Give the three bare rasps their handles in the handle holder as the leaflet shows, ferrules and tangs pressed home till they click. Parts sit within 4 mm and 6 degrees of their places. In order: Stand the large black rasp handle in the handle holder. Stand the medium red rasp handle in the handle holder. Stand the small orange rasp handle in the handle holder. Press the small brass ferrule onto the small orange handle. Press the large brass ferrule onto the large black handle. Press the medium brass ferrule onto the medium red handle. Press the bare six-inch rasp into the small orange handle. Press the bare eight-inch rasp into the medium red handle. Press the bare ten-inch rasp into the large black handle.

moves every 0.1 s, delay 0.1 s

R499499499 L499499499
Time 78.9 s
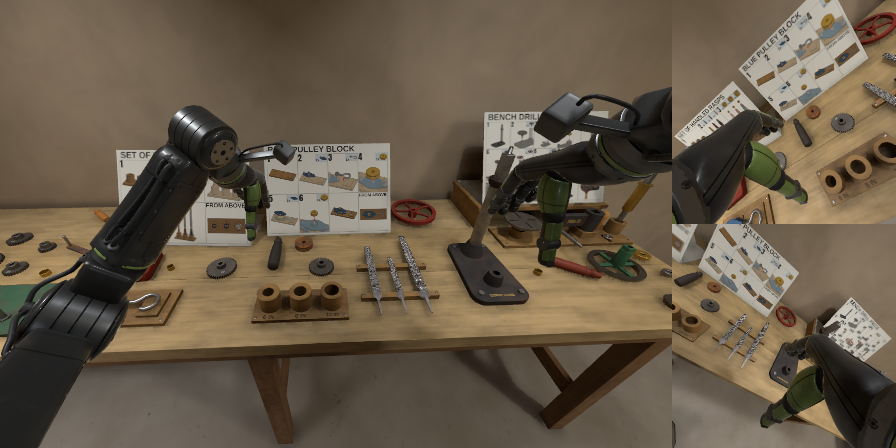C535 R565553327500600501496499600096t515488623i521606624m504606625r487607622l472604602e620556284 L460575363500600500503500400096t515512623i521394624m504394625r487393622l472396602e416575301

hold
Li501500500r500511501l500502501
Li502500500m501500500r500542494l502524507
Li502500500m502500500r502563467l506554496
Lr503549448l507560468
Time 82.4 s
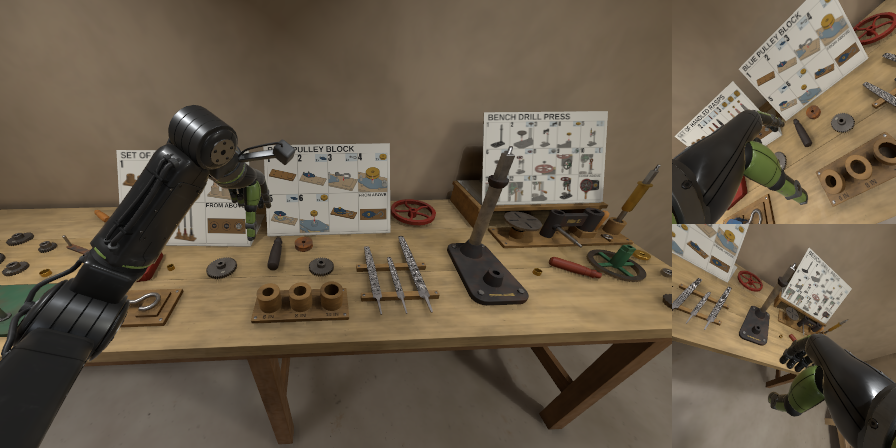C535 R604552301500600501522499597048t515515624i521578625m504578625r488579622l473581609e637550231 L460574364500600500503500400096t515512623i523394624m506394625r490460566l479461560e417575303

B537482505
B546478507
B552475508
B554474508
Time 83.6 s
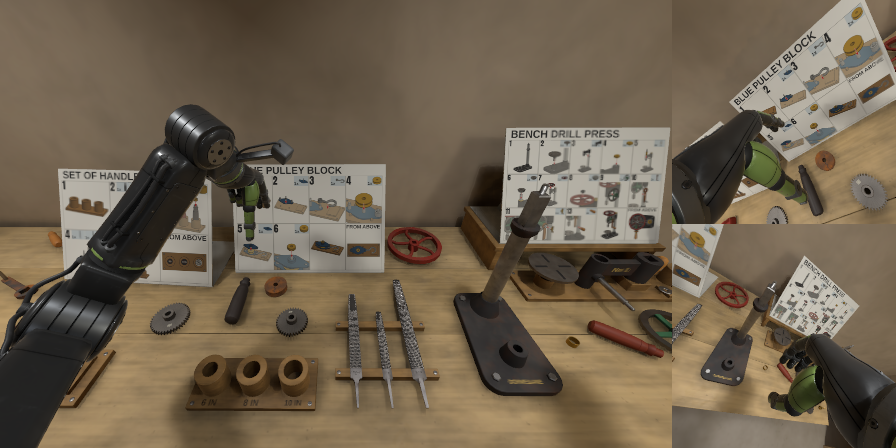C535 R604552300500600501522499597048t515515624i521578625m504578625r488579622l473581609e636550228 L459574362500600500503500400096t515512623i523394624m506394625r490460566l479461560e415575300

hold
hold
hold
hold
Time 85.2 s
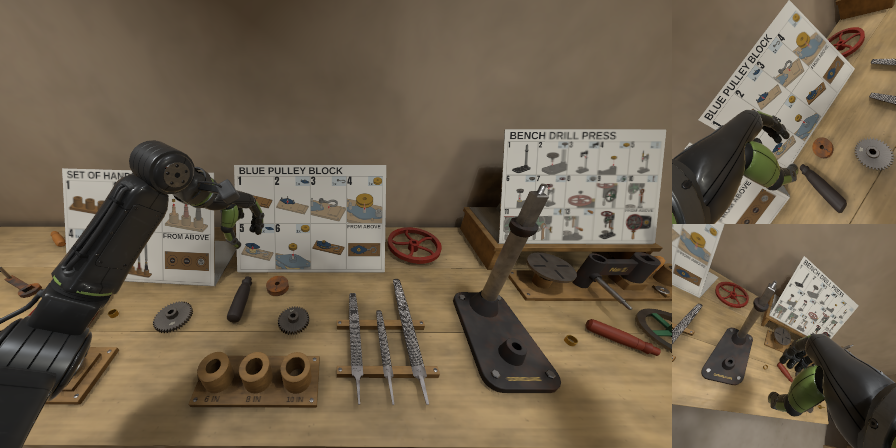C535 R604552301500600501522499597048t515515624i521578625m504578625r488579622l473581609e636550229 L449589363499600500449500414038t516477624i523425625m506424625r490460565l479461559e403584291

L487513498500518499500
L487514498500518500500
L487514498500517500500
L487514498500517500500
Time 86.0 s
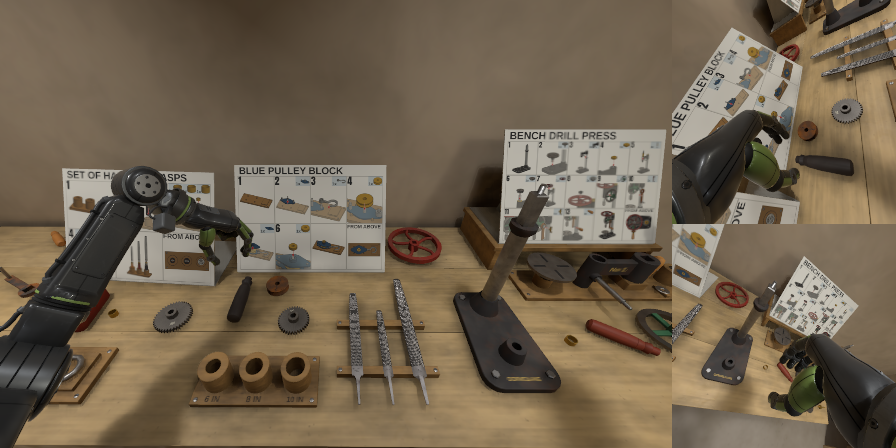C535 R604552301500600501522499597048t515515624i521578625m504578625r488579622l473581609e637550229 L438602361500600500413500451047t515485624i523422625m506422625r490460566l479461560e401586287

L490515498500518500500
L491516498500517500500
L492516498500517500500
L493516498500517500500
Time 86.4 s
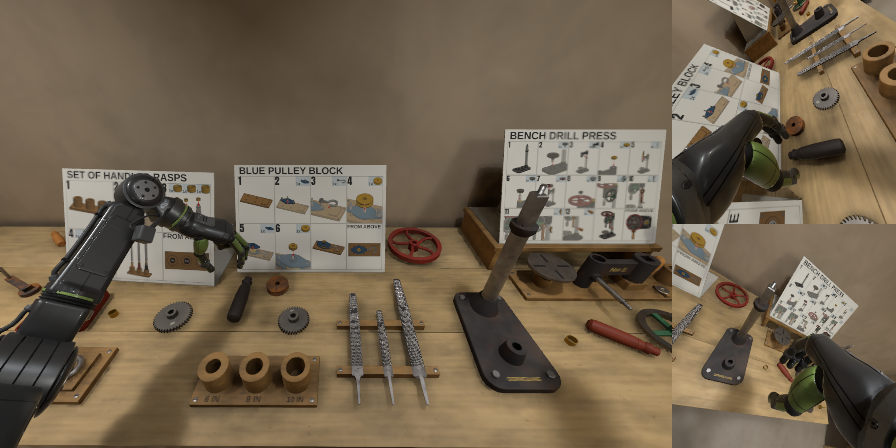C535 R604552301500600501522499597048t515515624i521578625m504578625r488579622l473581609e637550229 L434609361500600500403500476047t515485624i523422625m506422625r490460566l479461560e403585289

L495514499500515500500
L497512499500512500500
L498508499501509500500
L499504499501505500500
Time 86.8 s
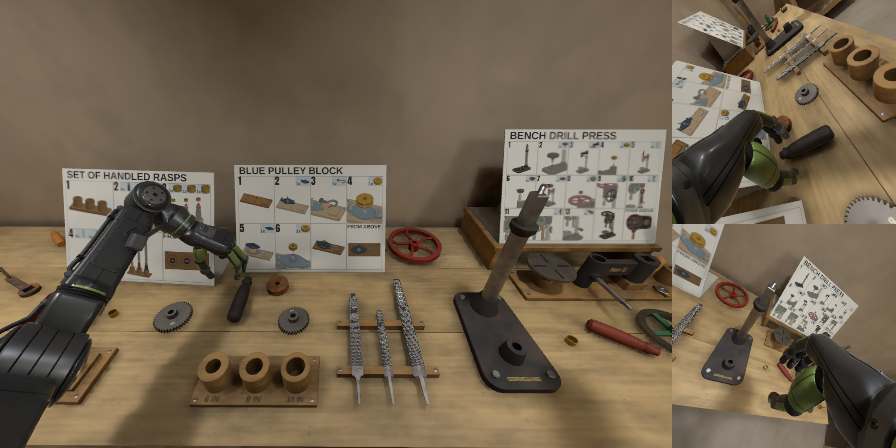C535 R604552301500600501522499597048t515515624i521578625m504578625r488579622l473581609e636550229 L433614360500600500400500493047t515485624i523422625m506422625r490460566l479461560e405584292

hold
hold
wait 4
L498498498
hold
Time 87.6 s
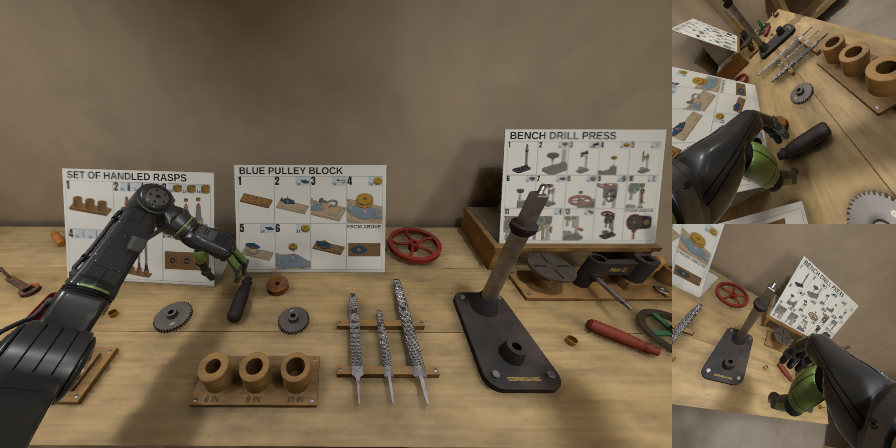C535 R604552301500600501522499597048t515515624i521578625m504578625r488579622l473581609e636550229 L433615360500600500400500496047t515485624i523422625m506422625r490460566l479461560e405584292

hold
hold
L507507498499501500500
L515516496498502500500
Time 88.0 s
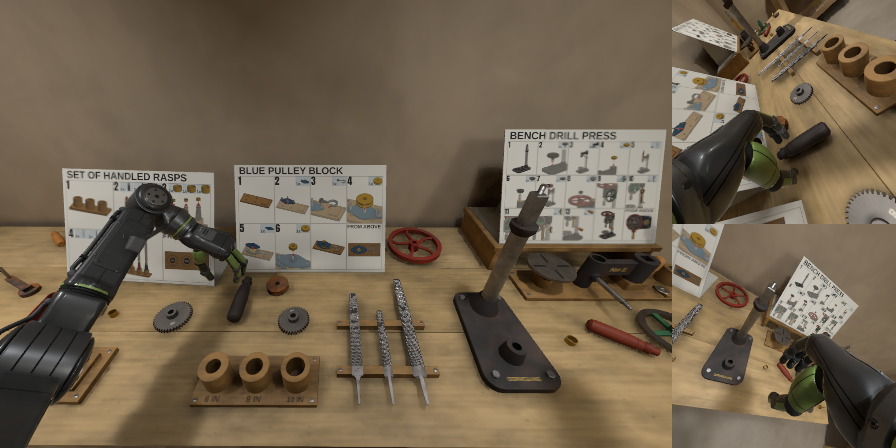C535 R604552301500600501522499597048t515515624i521578625m504578625r488579622l473581609e637550229 L434616360500600500400500496047t515485624i523422625m506422625r490460566l479461560e406585292

L516521496499503500500
L512522496499502500500
L508520497
L503518498500501500500
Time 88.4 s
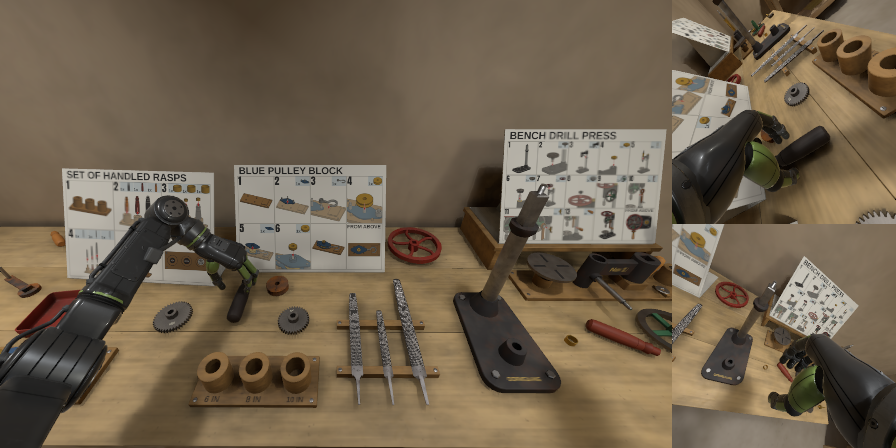C535 R604552301500600501522499597048t515515624i521578625m504578625r488579622l473581609e636550229 L440626359500600498400500499047t515485624i523422625m506422625r490460566l479461560e409590291

L500510499
hold
hold
Lt500494500i500505500m500505500
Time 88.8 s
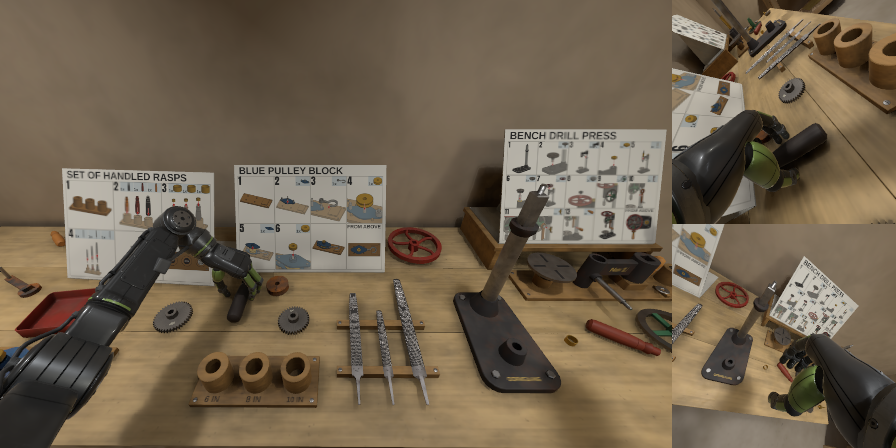C535 R604552301500600501522499597048t515515624i521578625m504578625r488579622l473581609e636550229 L440628359500600498400500500047t515484624i523422625m506422625r490460566l479461560e409591291

hold
Li500505500m500505500
Lt500496500i500504500m500505500
Lt500496500i500504500m500505500
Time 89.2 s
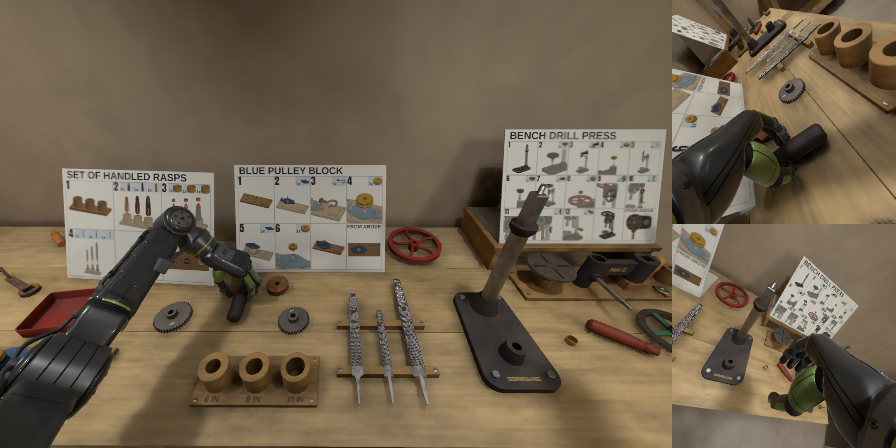C535 R604552301500600501522499597048t515515624i521578625m504578625r488579622l473581609e636550229 L440628359500600498400500500035t515479624i523428625m506428625r490460566l479461560e409591291

Lt500496500i500505500m500505500
Lt500496500i500504500m500505500
Lt500496500i500505500m500505500
Lt500499500i500501500m500501500
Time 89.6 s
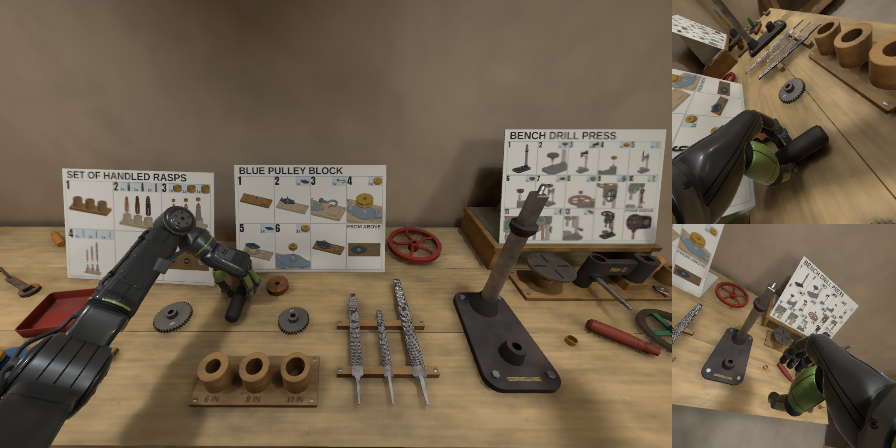C535 R604552301500600501522499597048t515515624i521578625m504578625r488579622l473581609e636550229 L440628359500600498400500500027t515476625i524433626m506434626r490460566l479461560e409591291

Lt501492498i500503499m500503498r500500499l500500499
Lt501485496i499505498m500505497r500500497l501500497
Lt502482495i499508498m500508497
Lr500500497l501499497
L499497499i499509498r500500497
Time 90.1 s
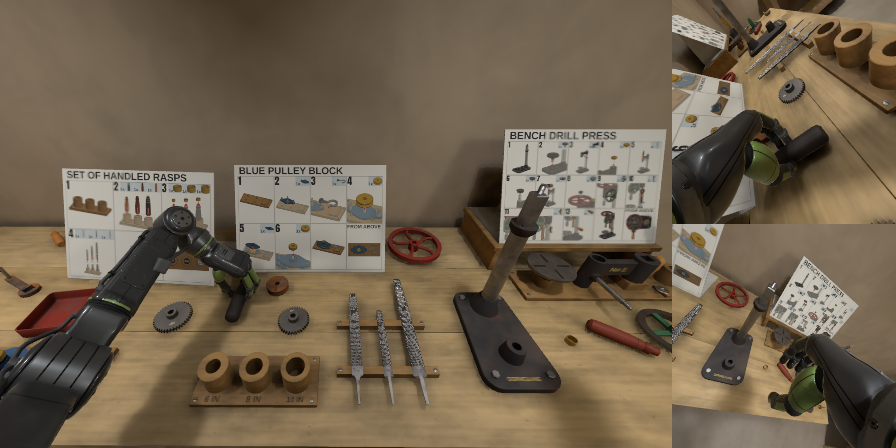C535 R604552301500600501522499597048t515515624i521578625m504578625r488579622l473581609e636550229 L440628359500600498400500500025t515473624i524433625m506434625r490460563l479460557e409591291

L499487499m500508497r500500497l500500498
L498476499502500500500t501484496r500500497l500500498
L493470498507499500500
L487469495512499500500r500499497l500499498
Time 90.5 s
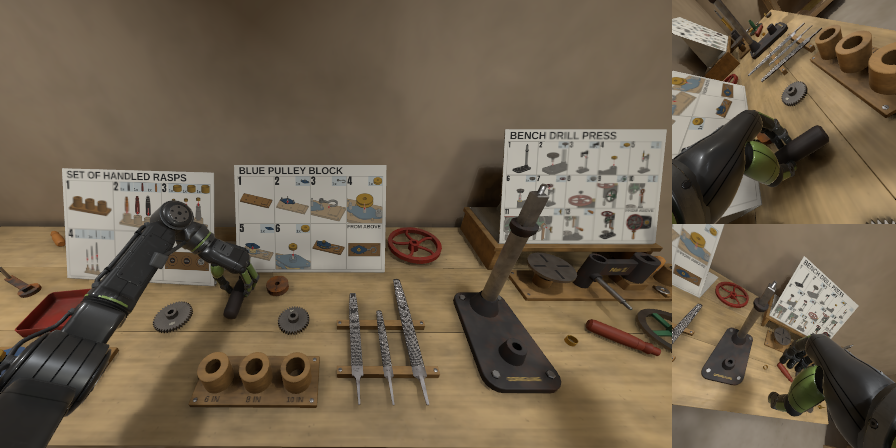C535 R604553301500600501522499597048t515515624i521578625m504578625r488579622l473581609e636550229 L439622359500600500400500500025t515474624i523433625m506434625r490460560l479460554e406589290

L483471494516500500500
L482473494518500499500
L481474494519500499500r499499498l500499498e474500476
L481474494519500500500
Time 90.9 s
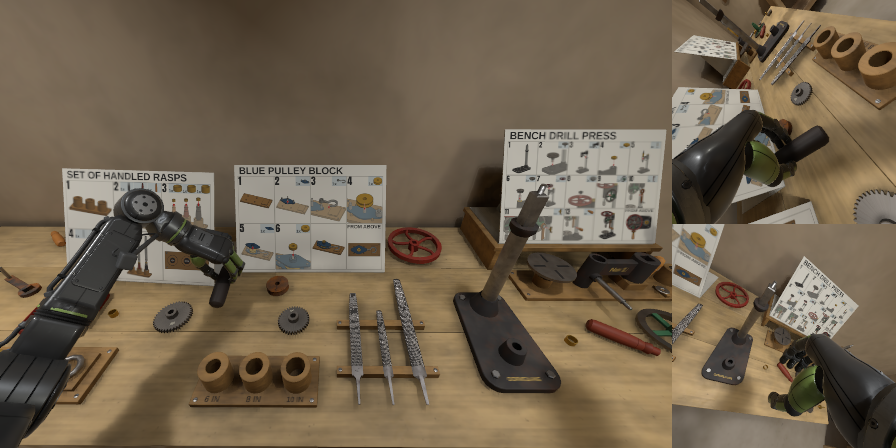C535 R604552301500600501522499597048t515515624i521578625m504578625r488579622l473581609e637550229 L431608357499596529400500499025t515474624i523433625m506434625r490459557l479459552e396590280

L481473493518500500500
L483473493518499500500r500498499
L486472493518499500500
L489472492518500500500
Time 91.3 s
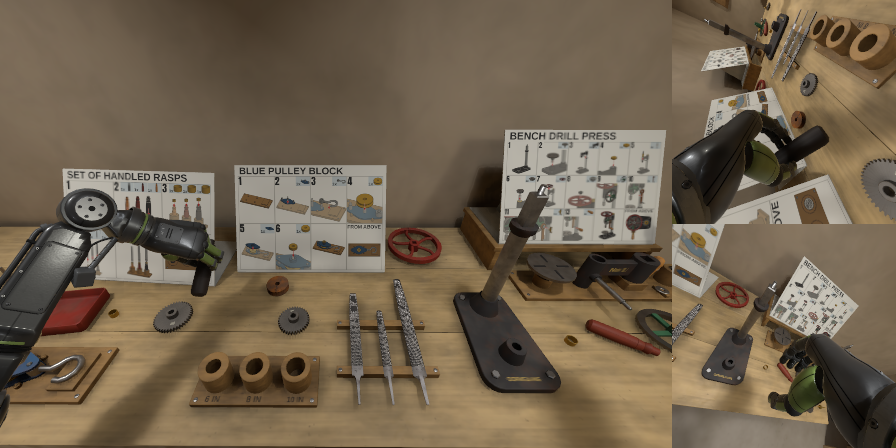C535 R604553301500600501522499597048t515515624i521578625m504578625r488579622l473581609e637550229 L425598356498586551400499498025t515474624i523433625m506434625r490457556l478458551e387590270

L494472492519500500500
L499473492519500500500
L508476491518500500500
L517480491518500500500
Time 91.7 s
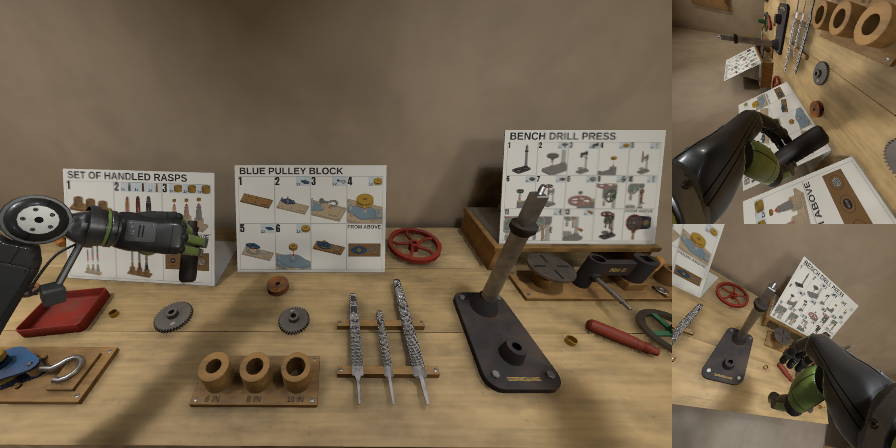C535 R604553301500600501522499597048t515515624i521578625m504578625r488579622l473581609e637550229 L424585353498568573400499498025t515474624i524433625m506434625r490457555l478458551e383591261

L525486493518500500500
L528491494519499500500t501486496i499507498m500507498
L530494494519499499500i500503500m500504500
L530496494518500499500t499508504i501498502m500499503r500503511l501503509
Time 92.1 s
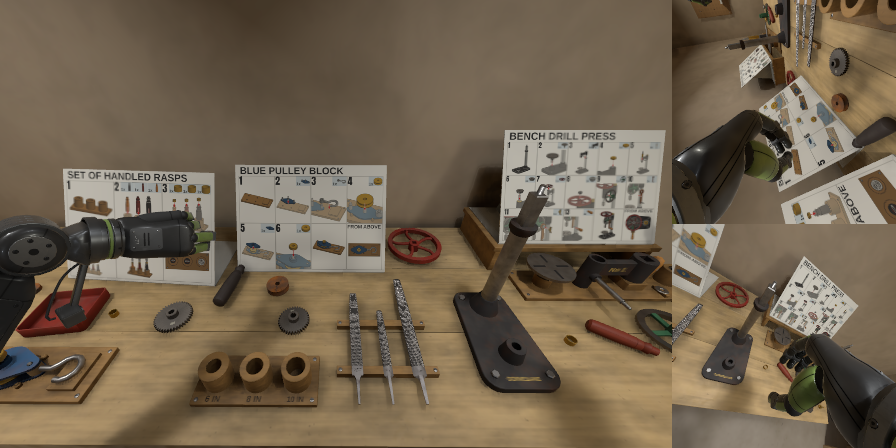C535 R604553301500600501522499597048t515515624i521578625m504578625r488579622l473581609e637550229 L436578351496542591400499496000t516456620i522442623m506443622r490457555l478458551e385598255

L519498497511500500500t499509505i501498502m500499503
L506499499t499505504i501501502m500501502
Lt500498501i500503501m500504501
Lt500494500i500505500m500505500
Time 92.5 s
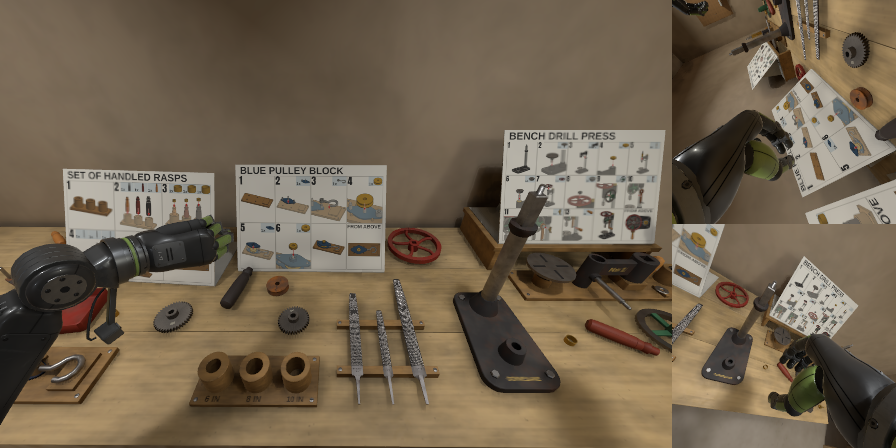C535 R604553301500600501522499597048t515515624i521578625m504578625r488579622l473581609e636550229 L441577350496533594400499496007t515464625i524441626m506443625r490460566l479461560e387602254

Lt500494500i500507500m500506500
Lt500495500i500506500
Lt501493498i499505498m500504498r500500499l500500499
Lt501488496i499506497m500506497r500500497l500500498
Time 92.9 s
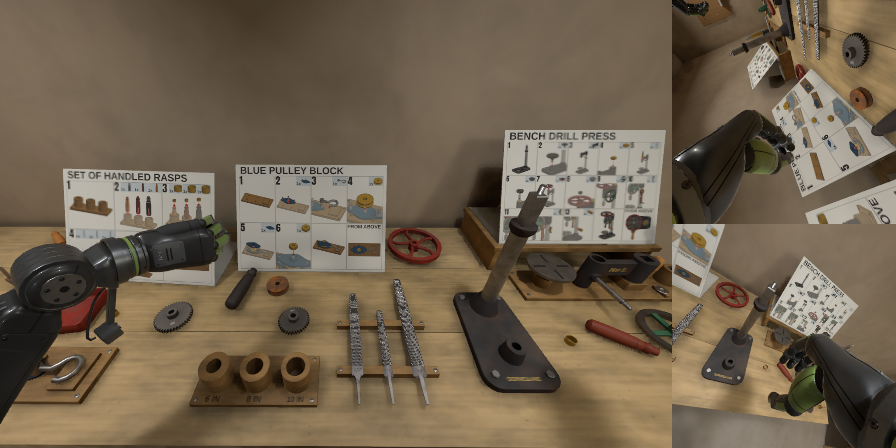C535 R604553301500600501522499597048t515515624i521578625m504578625r488579622l473581609e637550229 L441577350496533594400499496000t515458625i524448626m506449626r490460566l479461560e387602254

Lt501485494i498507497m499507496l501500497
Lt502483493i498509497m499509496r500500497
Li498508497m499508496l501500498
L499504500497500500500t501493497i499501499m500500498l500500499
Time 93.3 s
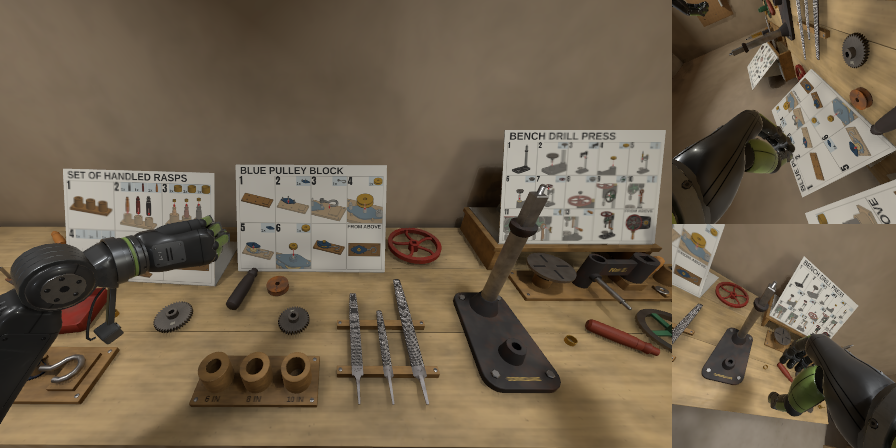C535 R604553301500600501522499597048t515515624i521578625m504578625r488579622l473581609e637550229 L441577350496533594400499496000t515456624i524449625m506450625r490460563l479461557e387602254

L499509499493500500500t500512500i501485501m501485500r500500502l500500501
L498514497488501500500t499527501i501478501m500478501
L498517496485501500500t499528501i500482500m500476501l500500502
L498519494484501500500i499485499r500500502l500500502
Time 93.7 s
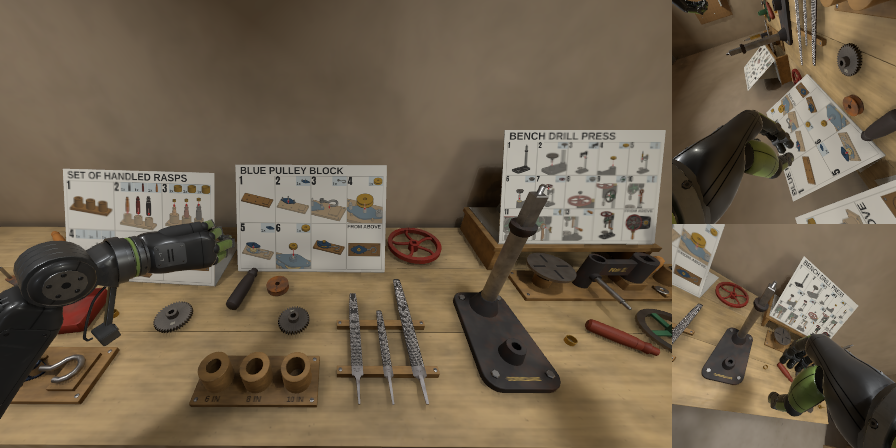C535 R604553301500600501522499597048t515515624i521578625m504578625r488579622l473581609e637550229 L441584349497548588400499497033t515477625i524430626m507429626r490460564l479461558e386599256

L498519494484501500500i499492499
L498520496483501500500l500500501
L497521500482501500500
L497521506482501500500
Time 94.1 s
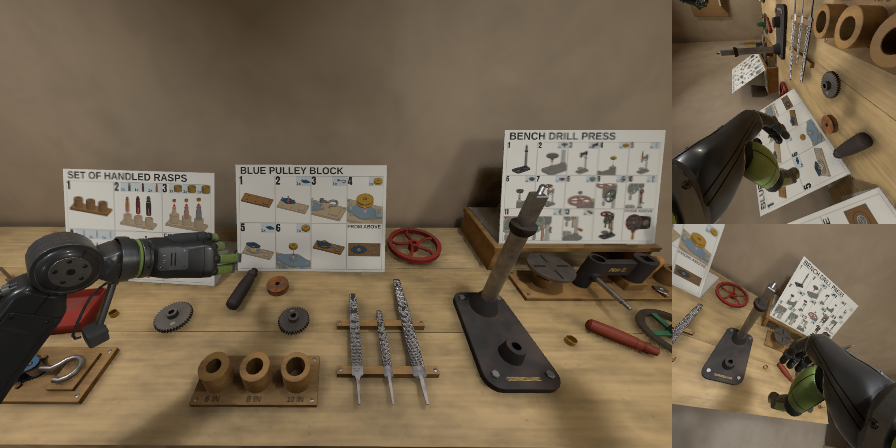C535 R604553301500600501522499597048t515515624i521578625m504578625r488579622l473581609e637550229 L440592347498566575400499499047t515484624i523422625m507422625r490460566l479461559e386597259

L498519512483501500500
L498517517483501501500
L498516520483501501500
L499514521483501500500
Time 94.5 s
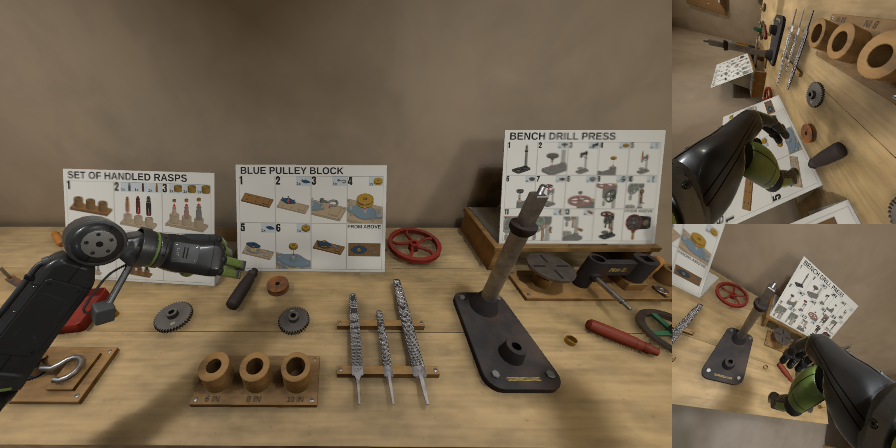C535 R604553301500600501522499597048t515515624i521578625m504578625r488579622l473581609e637550229 L439602352499583555400498501047t515484624i523422625m507422625r490460566l479461559e391594271

L499513521483500500500
L499513521483500500500
L499513521484501500500
L499514519484501501500
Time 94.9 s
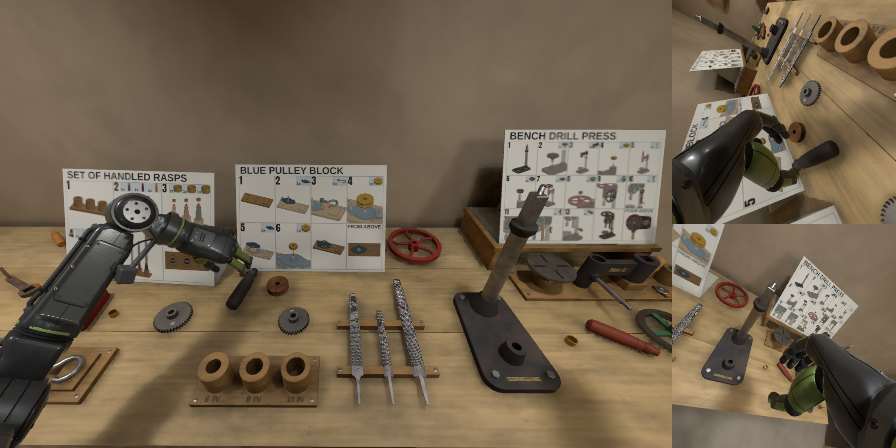C535 R604553301500600501522499597048t515515624i521578625m504578625r488579622l473581609e637550229 L439609361501596529400500502047t515484624i523422625m507422625r490460566l479461559e400590285

L499515516485501501500
L499513512488501500500
L499510508491500500500
L499505503
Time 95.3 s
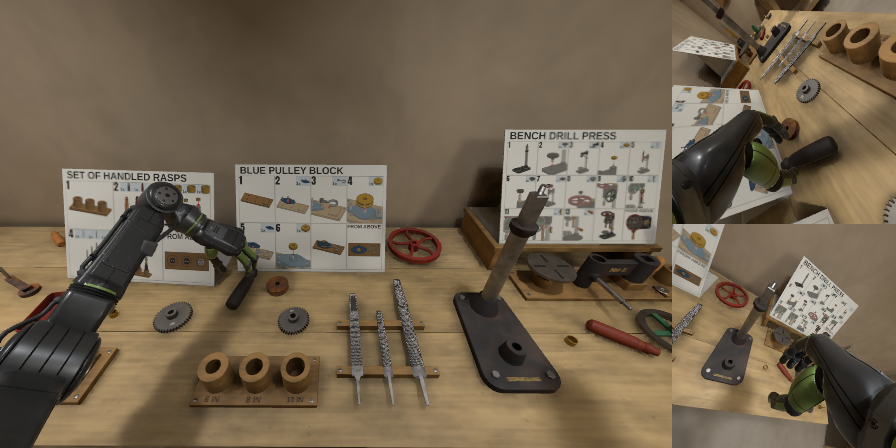C535 R604553301500600501522499597048t515515624i521578625m504578625r488579622l473581609e636550229 L438615366501599511400501504047t515484624i523422625m507422625r490460566l479461559e409583295

L499501500499500501500
hold
hold
L499499499
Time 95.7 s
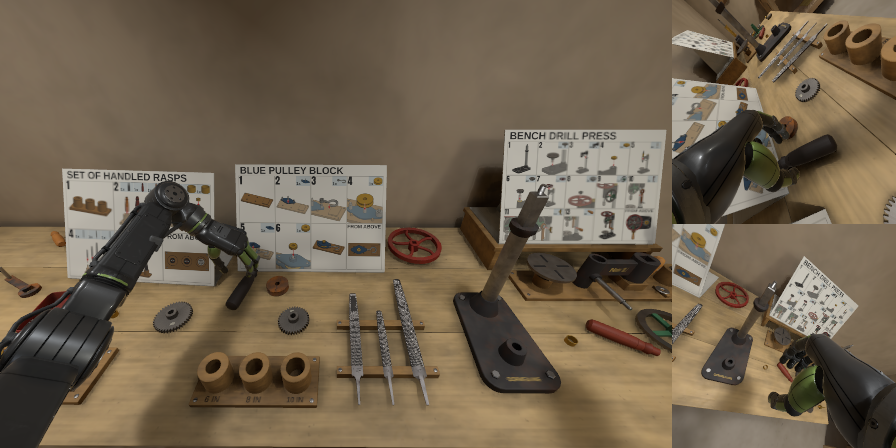C535 R604553301500600501522499597048t515515624i521578625m504578625r488579622l473581609e636550229 L438616367500600508400500504047t515484624i523422625m507422625r490460566l479461559e410583295

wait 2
L501508500
L503517502500501500500
L503521502
L502520502500501500500
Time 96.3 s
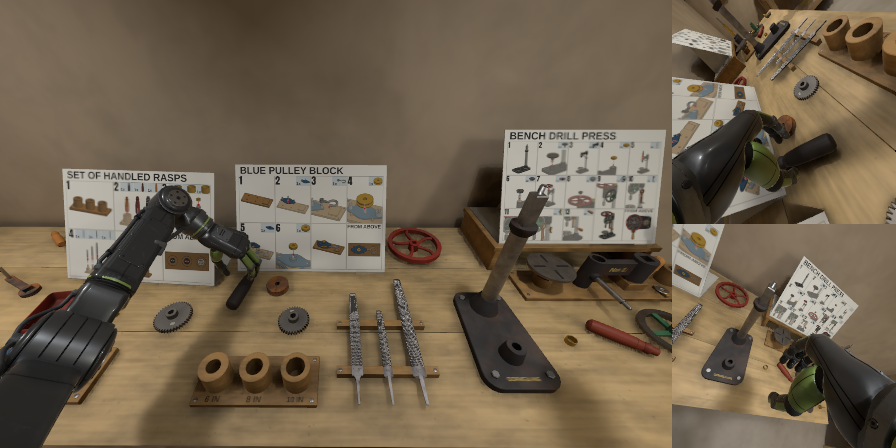C535 R604553301500600501522499597048t515515624i521578625m504578625r488579622l473581609e636550229 L439621368500600508400500504047t515484624i523422625m507422625r490460566l479461559e412584296

L502519502
L500515501
L499508499
hold
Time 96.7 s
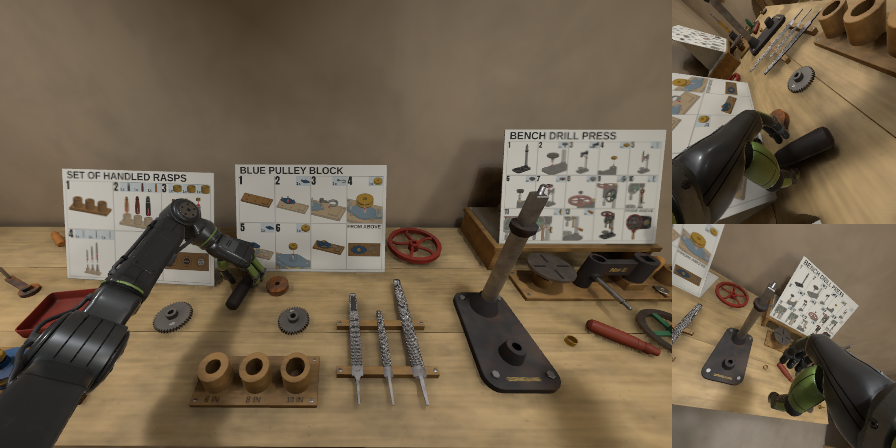C535 R604553301500600501522499597048t515515624i521578625m504578625r488579622l473581609e636550229 L440629368500600508400500505047t515484624i523422625m507422625r490460566l479461559e414586296

hold
Lt500494500i500505500m500505500
hold
Lt500495500i500505500m500505500
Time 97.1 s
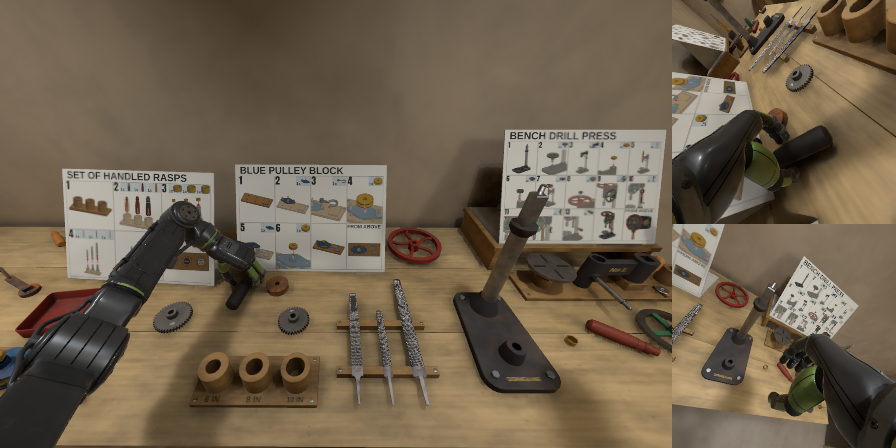C535 R604553301500600501522499597048t515515624i521578625m504578625r488579622l473581609e636550229 L440629368500600508400500505039t515480624i523426625m507426625r490460566l479461559e414586296

Lt500496500i500505500m500505500
Lt500496500i500505500m500505500
Li500505500m500505500
Lt500496500i500505500m500505500
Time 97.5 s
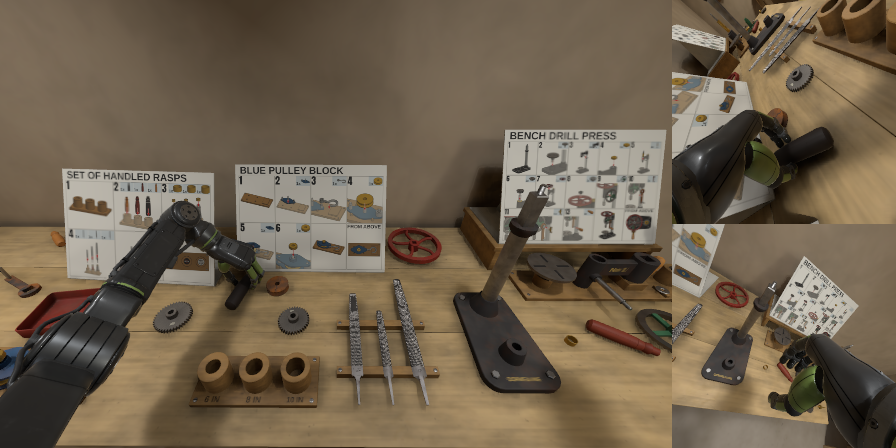C535 R604553301500600501522499597048t515515624i521578625m504578625r488579622l473581609e636550229 L440629368500600508400500505029t515476624i523432625m507432626r490460566l479461559e414586296

Lt500501500i500505500m500501500
Li500502500
Lt501493498i500502499m500504498
Lt502484497i499504499m499507498r500500497l500499498
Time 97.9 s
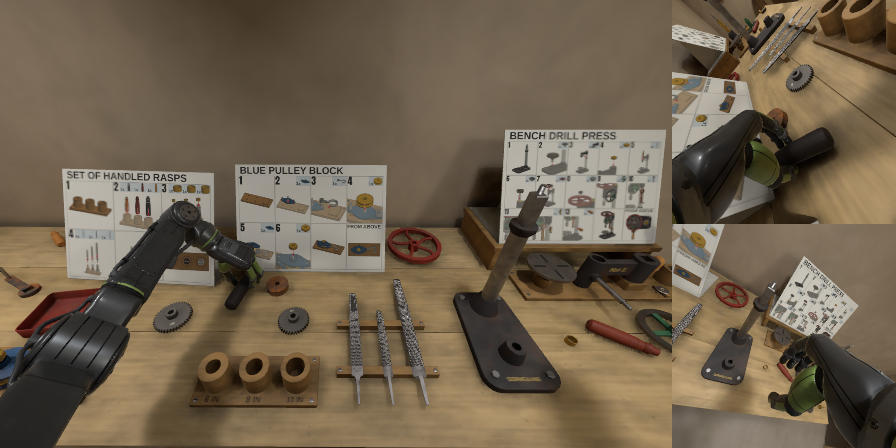C535 R604553301500600501522499597048t515515624i521578625m504578625r488579622l473581609e636550229 L440629368500600508400500505027t515476624i524434625m507433625r490460566l479461559e414586296

Lt502480495i499507498m499509497l501500497
Lt501482496r500500497l501499497
L500498499i499509498m500509497r500500497l501499498
L499490500r500500497l500500498
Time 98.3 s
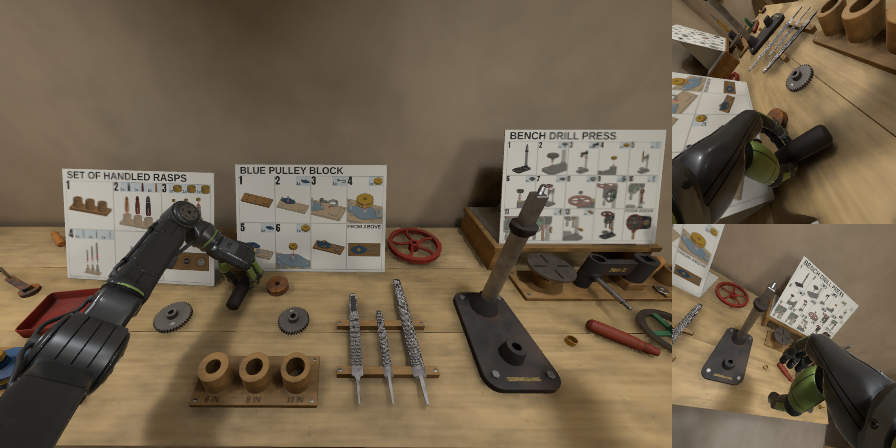C535 R604553301500600501522499597048t515515624i521578625m504578625r488579622l473581609e636550229 L440629368500600508400500505026t515474624i523434625m506433625r490460562l479460556e414586296

L499480499r500500497l500500498
L499472497
L499467493r500499497l500499498
L499462489
